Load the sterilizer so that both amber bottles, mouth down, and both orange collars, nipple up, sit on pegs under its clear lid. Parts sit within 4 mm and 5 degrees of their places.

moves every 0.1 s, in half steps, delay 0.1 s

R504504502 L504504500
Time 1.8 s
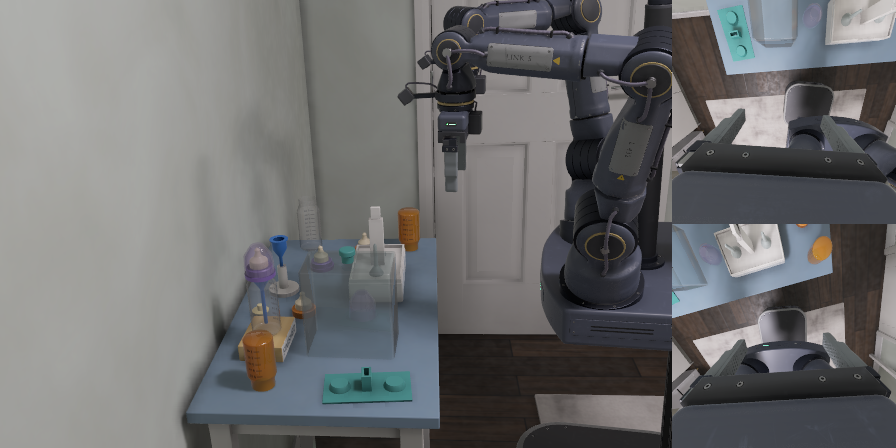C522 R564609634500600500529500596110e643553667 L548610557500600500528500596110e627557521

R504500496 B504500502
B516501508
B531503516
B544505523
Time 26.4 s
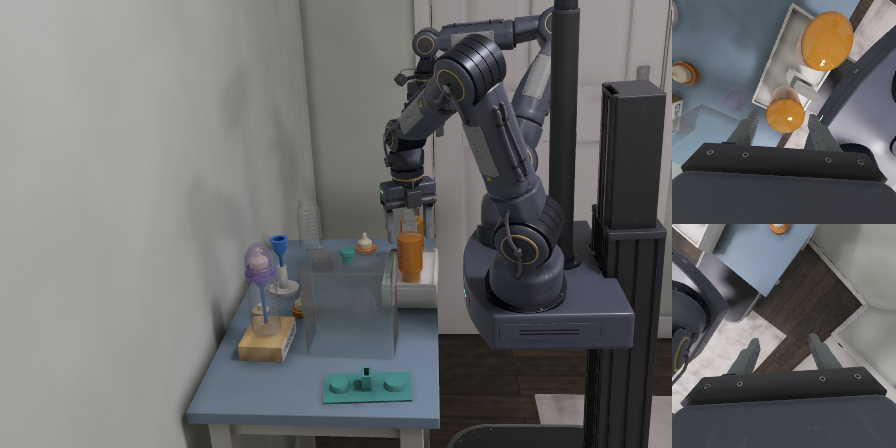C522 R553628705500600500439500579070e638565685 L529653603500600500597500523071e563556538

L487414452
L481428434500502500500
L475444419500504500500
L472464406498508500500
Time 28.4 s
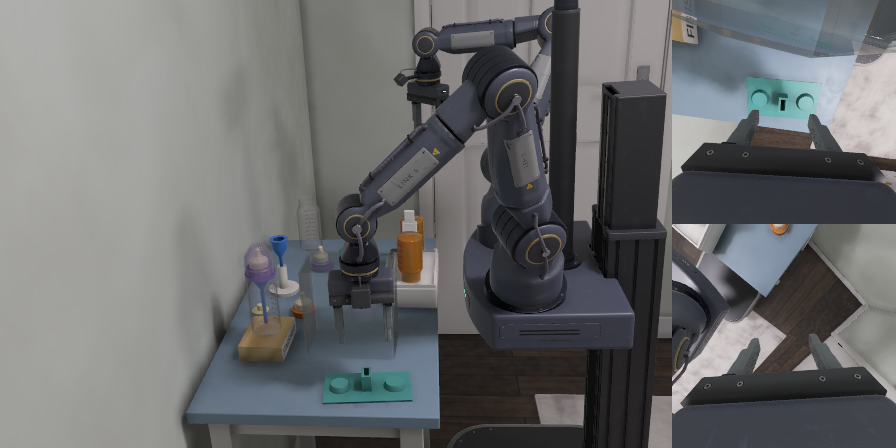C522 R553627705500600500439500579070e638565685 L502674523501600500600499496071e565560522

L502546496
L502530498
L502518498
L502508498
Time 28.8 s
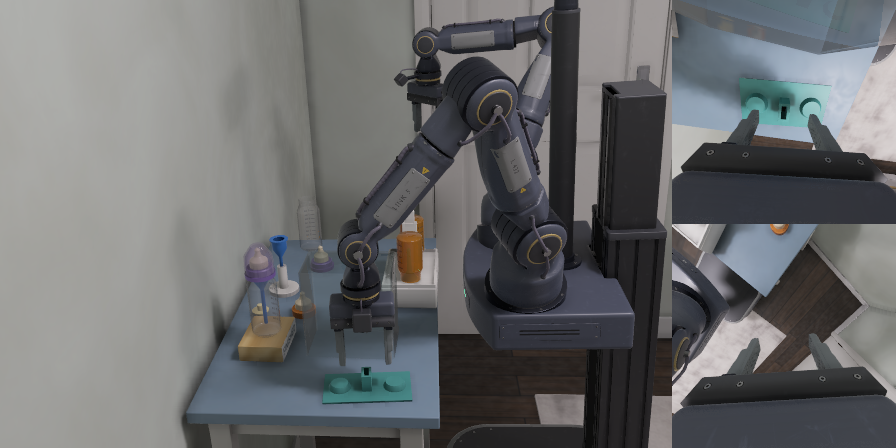C522 R553627705500600500439500579070e638565685 L502682523500600500600500496071e560563521

hold
L504500498
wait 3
L502502496
hold
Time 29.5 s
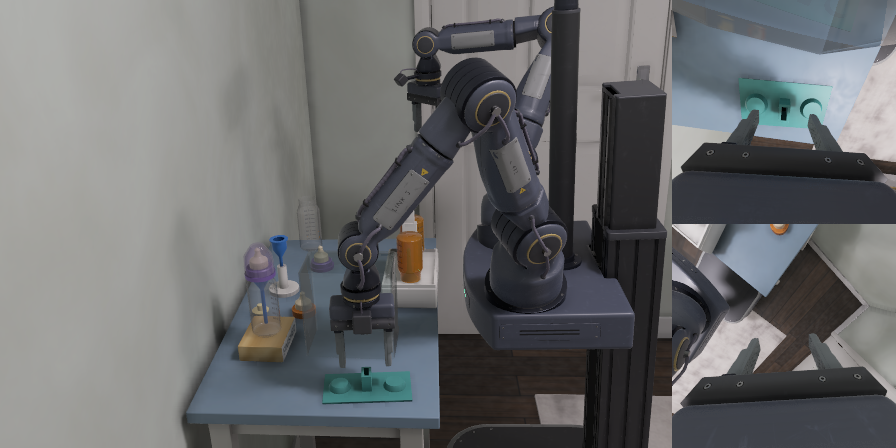C522 R553627705500600500439500579070e638565685 L502682523500600500600500496071e560563521

hold
hold
L504508496500500500464
L504518496
L504530498
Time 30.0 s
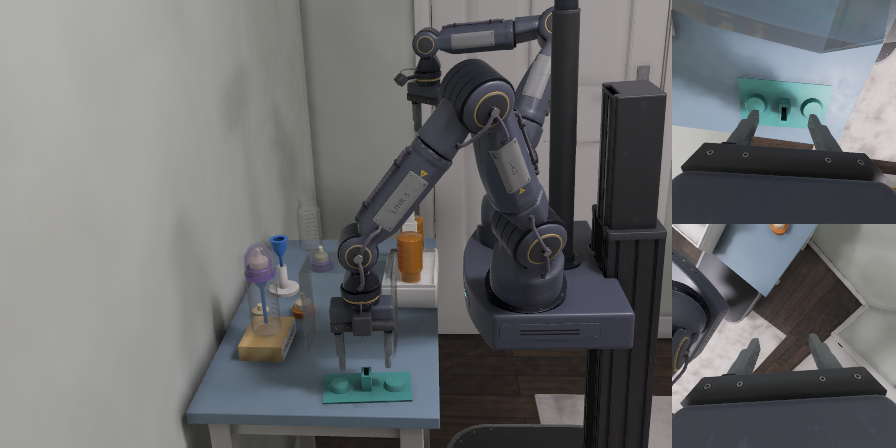C522 R553627705500600500439500579070e638565685 L502684523500600500600500496071e558563521

L504536498
L504532498
L504522498
L502510498
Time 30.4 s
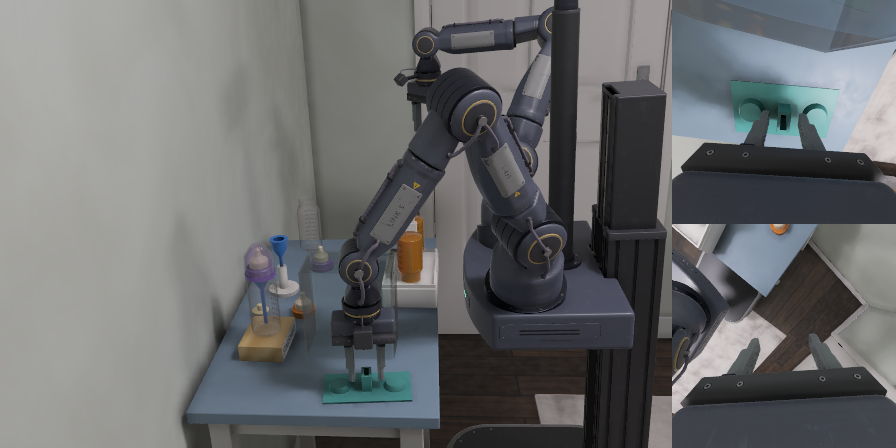C522 R553627705500600500439500579070e638565685 L502690523500600500600500496035e554566520

hold
hold
L502500496500500500465
hold
L504502498
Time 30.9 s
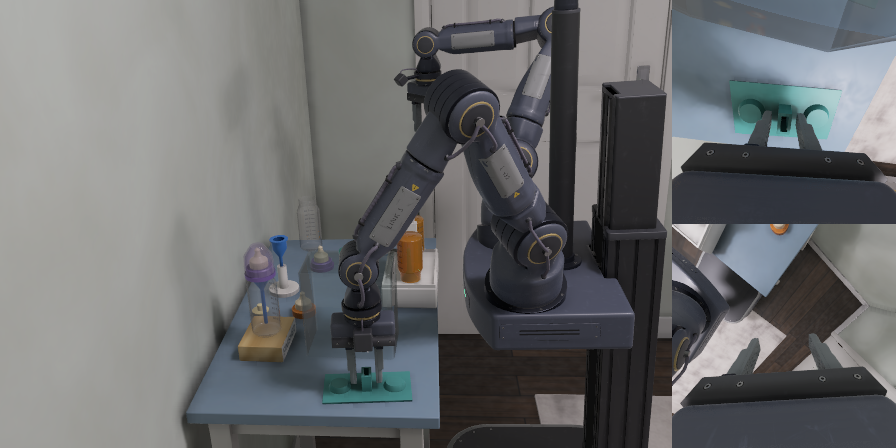C522 R553627705500600500439500579070e638565685 L502690523500600500600500496027e553566520

hold
hold
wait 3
L504490498
L504472498
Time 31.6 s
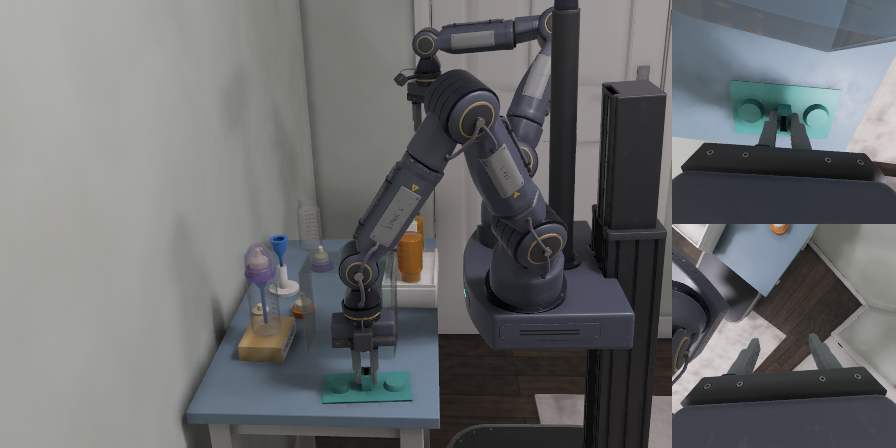C522 R553627705500600500439500579070e638565685 L502690523501600500600499496017e554566520

L502446498
L502422498
L504404498
L504398500
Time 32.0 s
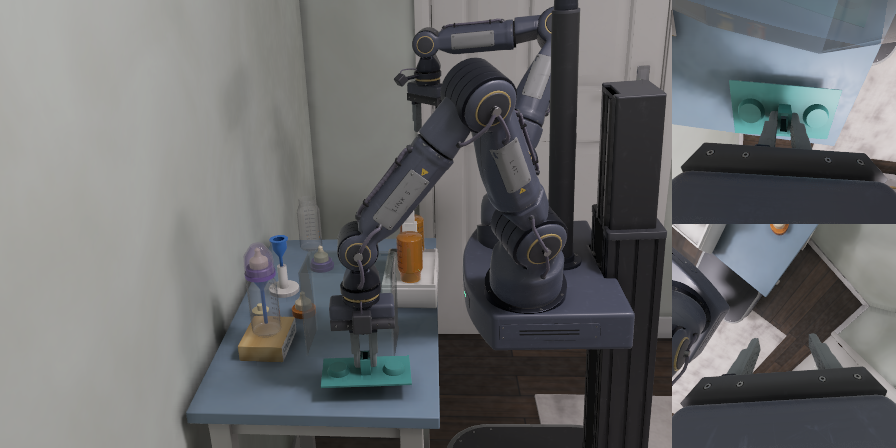C522 R553627705500600500439500579070e638565685 L502677523500600500600500496017e566560522

L504394502
L505396507500500500500
L508400515
L512402523500498500500
